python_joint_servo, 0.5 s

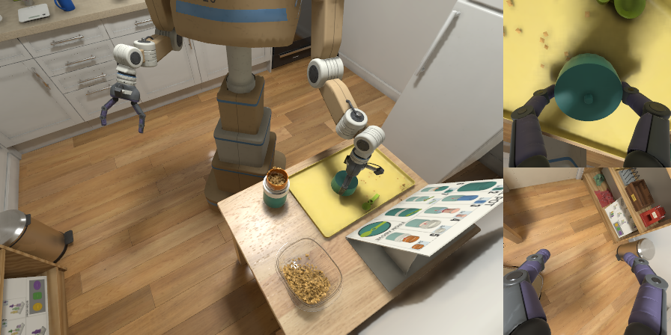R joints -14 4 -2 125 20 -71 56, 380 -339 208, 61 -13 -78, 19 -93 31, 106, tips 0 -62 146, 0 61 147. L joints 17 7 34 62 21 -79 109, 330 488 34, 0 0 -100, 96 -28 0, 81, tips 0 51 146, 0 -47 147. Torso joints 652. Base. Camera 871 262 805, -56 -15 -82, -23 97 -2
right.servo_j([-0.251, 0.078, -0.033, 2.173, 0.352, -1.245, 0.974])
right.gripper.move(0.106)
right.move_thumb(0.000, -0.062, 0.146)
right.move_index(0.000, 0.061, 0.147)
left.servo_j([0.300, 0.114, 0.586, 1.079, 0.366, -1.372, 1.910])
left.gripper.move(0.081)
left.move_thumb(0.000, 0.051, 0.146)
left.move_index(0.000, -0.047, 0.147)
torso.move(0.652)
base.move(0.000, 0.000, 0.000)

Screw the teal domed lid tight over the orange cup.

right.servo_j([-0.252, 0.078, -0.032, 2.174, 0.352, -1.245, 0.974])
right.move_thumb(0.000, -0.061, 0.146)
left.servo_j([0.315, 0.151, 0.494, 1.183, 0.388, -1.521, 1.878])
left.gripper.move(0.066)
left.move_thumb(0.000, 0.009, 0.137)
left.move_index(0.000, 0.008, 0.128)
